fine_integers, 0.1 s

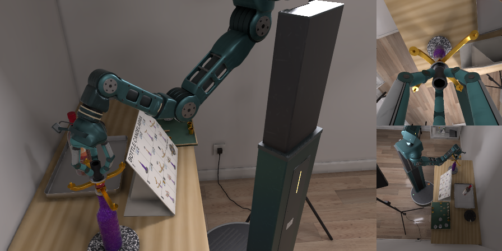R 164 566 350, 0 0 -100, 5 -100 0, 21, tips 0 -18 152, 17 10 152, -16 9 152. Base. Camera -511 856 901, 61 -59 -52, -70 -71 -2
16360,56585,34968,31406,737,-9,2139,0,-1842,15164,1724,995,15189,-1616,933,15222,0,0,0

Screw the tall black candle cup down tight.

16355,56473,35045,31347,756,43,671,0,-1442,15064,1224,695,14989,-1016,633,15022,0,-2,2
